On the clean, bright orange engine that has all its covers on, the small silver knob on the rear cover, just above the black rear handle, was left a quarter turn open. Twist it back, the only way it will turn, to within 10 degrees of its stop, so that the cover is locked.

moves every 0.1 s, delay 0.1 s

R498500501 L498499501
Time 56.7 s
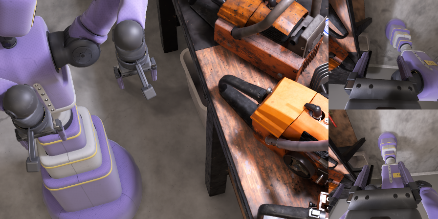C563 R424759369500600500403500477068e379729397 L474767409500600500403500477068e473734463

L499499501
L503498501497498500500
L509497501494496499500e501504506
L517496502490494499500e500506511
L524494503486491499500e501509515
L531493506483489498500e502513518
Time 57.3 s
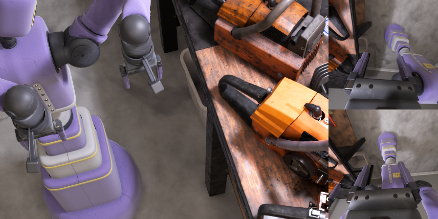C563 R424759369500600500403500477068e379730397 L479766409500600491404498471068e473736467

L538493509481487498500e503518521
L543495512479485498500e503522522
L548498516478484497500e503526522
L552503519479484497500
L552509521480484497500
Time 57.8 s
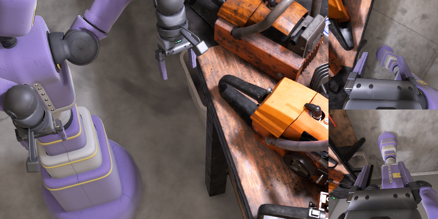C563 R424759369500600500403500477068e379730397 L505764414510587452416482450068e475750481

L552515523481484497500e505535515
L550521522483484497500e507537510
L546526518485486497500e508536505
L541530514488488497500e508534501
L535531510491489498500e507532498
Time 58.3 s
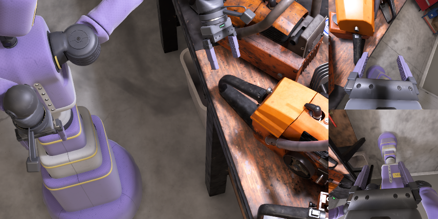C563 R424759369500600500403500477068e379730397 L530774423526569432429466438068e478766486

L529530506493491498500e509527494
L525528502495493497500e508525493
L520525499496494497500e506521491
L514520497497496498500e507515491
L510515497499497498500e504511493
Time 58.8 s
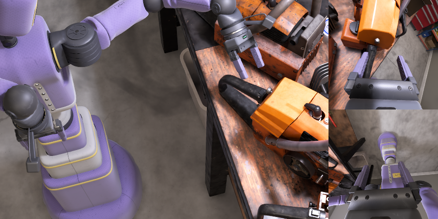C563 R424759369500600500403500477068e378729397 L547790424539558428438459433068e481781483

L506509498e503508494
L502504500500499499500
hold
hold
hold
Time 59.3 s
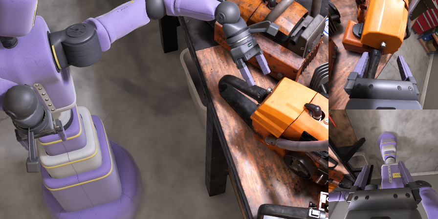C563 R424759369500600500403500477068e378730397 L551795423542557429439460432068e482784481

hold
hold
L497498501
L496498501
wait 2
L499500500499500500460
L502502496499500500460
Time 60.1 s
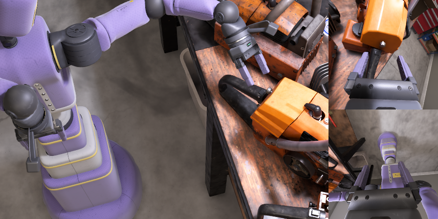C563 R424759369500600500403500477068e379730397 L550795423542557429439460432068e482784482

L505505493500499500460
L507507491500499500471
L507507491
L505505493
L502503495
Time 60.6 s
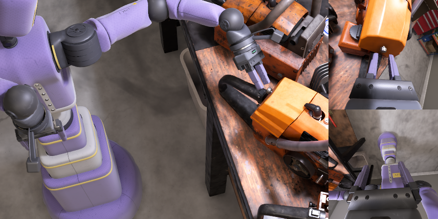C563 R424759369500600500403500477068e379730397 L554799419542556429440459432023e485784478

L500502496
L500501498
L499500499
L499500499
hold
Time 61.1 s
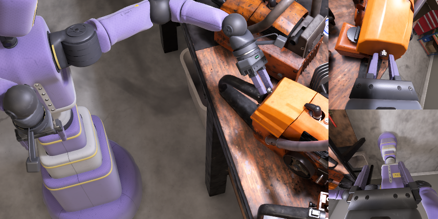C563 R424759369500600500403500477068e378730397 L555800417542556429440459432023e486784477

hold
L498499501500500500477
hold
hold
hold
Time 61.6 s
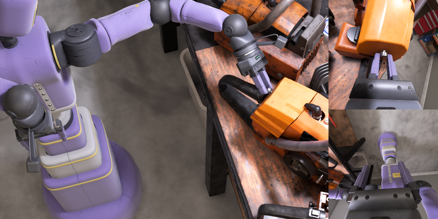C563 R424759369500600500403500477068e378730397 L555801417542556429440459432016e486784476

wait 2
L498499501503500496500
L498499501508500493500
L498499501511500491500
L498499501513500489500
L498499501515500488500
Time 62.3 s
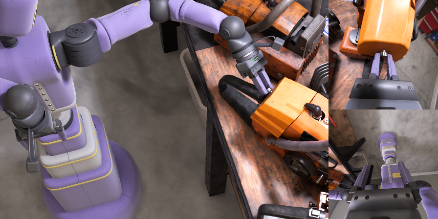C563 R424759369500600500403500477068e378730397 L555801417548559435437471428016e485783477

L498499501515500488500
L498499501515500488500
L498499502515501488500
L498499502515501488500
L498499501515500488500
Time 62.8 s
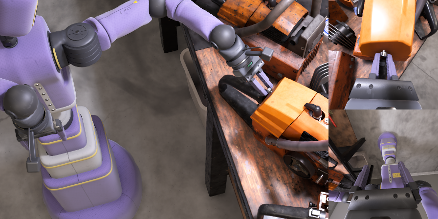C563 R424759369500600500403500477068e378730397 L556801417562561451434507425016e485779478

L498499501515500489500
L498499501515500489500e504500496
L498499501515500488500
L498499501514501488500
L498499501515501488500
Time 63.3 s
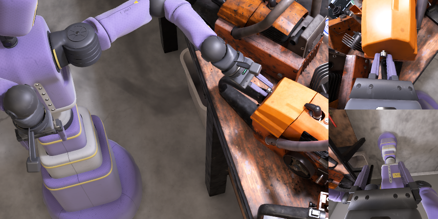C563 R424759369500600500403500477068e378729397 L556800418576556467440542432016e485778478

L498499501515500488500
L498499501515500489500
L498499501515500489500
L498499501515500488500
L498499501515500488500
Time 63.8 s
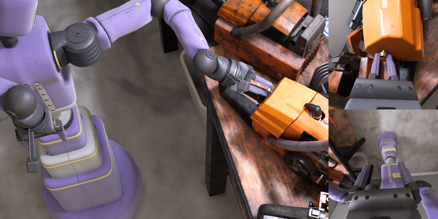C563 R424759369500600500403500477068e378729397 L556800418588543480454571447016e486777476

L498499501515500489500
L498499501515500489500
L498499501515500488500
L498499501515500489500
L498499501513500491500
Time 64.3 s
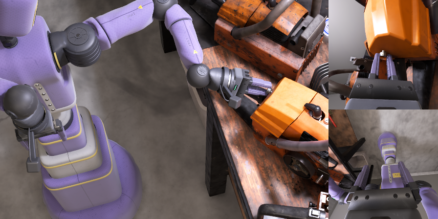C563 R424759369500600500403500477068e378729397 L557800418596525490473591468016e488776473

L498499501510500493500
R498500502 L498499501505500496500
hold
hold
hold
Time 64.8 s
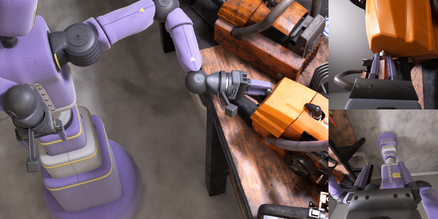C563 R424759369500600500403500477068e378729397 L557799418598516492483597481016e489776472

L498499501501500499510
L498499501501500499505
hold
hold
hold
hold
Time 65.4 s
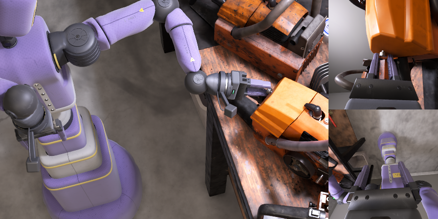C563 R424759369500600500403500477068e379729397 L556799418599515492484597482021e489776472

L497499502
L493499504
L486498506
L480497508e494503511
L475491509500500500540e492502512
L471482507500500500540
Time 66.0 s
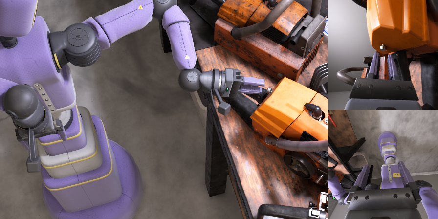C563 R424759369500600500403500477068e378729397 L551799420599515492484597482021e487776475

L472479506500500500540
L477482505500500500540
L484488503500500500529
L493494502
L498498501
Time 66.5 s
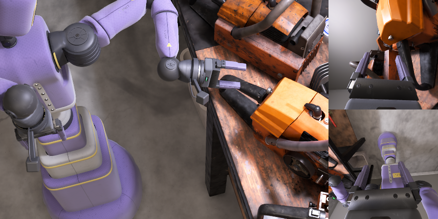C563 R424759369500600500403500477068e379729397 L539791423598515492483597482068e482775482

hold
hold
hold
hold
hold
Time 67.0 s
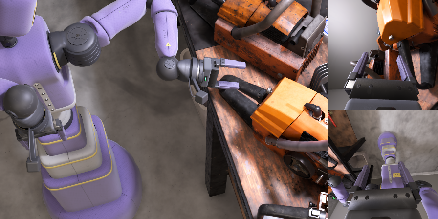C563 R424759369500600500403500477068e378729397 L539791424598515492483597482068e482775482

hold
hold
hold
hold
hold
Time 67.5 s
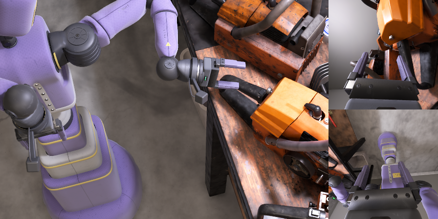C563 R424759369500600500403500477068e378729397 L539791424598515492483597482068e482775482

done
